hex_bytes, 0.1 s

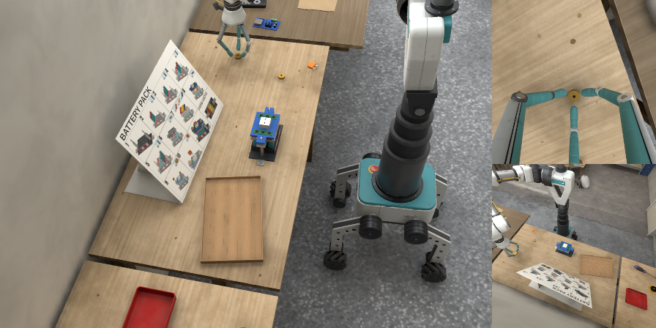R -112 1345 1567, 0 100 0, 94 0 35, 32, tips 0 -23 200, 19 11 199, -20 11 199. Base. Camera 2176, -5 79 61, 100 6 0

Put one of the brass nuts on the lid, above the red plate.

8017FE83B800800800D04800800800800800800800800800800800800
